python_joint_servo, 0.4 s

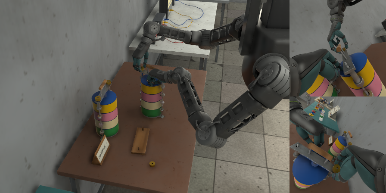R joints 34 45 -23 96 72 -79 -29, 568 -274 273, 0 -1 -100, 60 80 -1, 28, tips 14 24 124, 24 68 126, 6 67 125, -10 41 57. L joints 36 8 -67 101 -9 -57 50, 506 -172 237, 40 -26 -88, -75 45 -48, 0, tips 17 -53 117, 26 -54 127, 5 -41 121, -10 -42 59. Torso joints 408. Base. Camera 431 1193 1125, 7 -81 -58, -100 -8 -1
right.servo_j([0.599, 0.779, -0.396, 1.682, 1.254, -1.385, -0.513])
right.gripper.move(0.028)
right.move_thumb(0.014, 0.024, 0.124)
right.move_index(0.024, 0.068, 0.126)
right.move_middle(0.006, 0.067, 0.125)
right.move_ring(-0.010, 0.041, 0.057)
left.servo_j([0.621, 0.131, -1.166, 1.758, -0.149, -1.002, 0.869])
left.gripper.move(0.000)
left.move_thumb(0.017, -0.053, 0.117)
left.move_index(0.026, -0.054, 0.127)
left.move_middle(0.005, -0.041, 0.121)
left.move_ring(-0.010, -0.042, 0.059)
torso.move(0.408)
base.move(0.000, 0.000, 0.000)

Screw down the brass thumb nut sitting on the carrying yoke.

right.servo_j([0.854, 0.655, -0.538, 1.307, 1.517, -1.756, -1.321])
right.gripper.move(0.029)
right.move_thumb(0.015, 0.025, 0.124)
right.move_index(0.024, 0.070, 0.125)
right.move_middle(0.006, 0.068, 0.125)
right.move_ring(-0.010, 0.040, 0.065)
left.servo_j([0.615, 0.124, -1.180, 1.734, -0.148, -1.008, 0.866])
left.move_thumb(0.013, -0.041, 0.121)
left.move_index(0.026, -0.051, 0.126)
left.move_middle(0.005, -0.049, 0.125)
left.move_ring(-0.010, -0.042, 0.060)
torso.move(0.407)
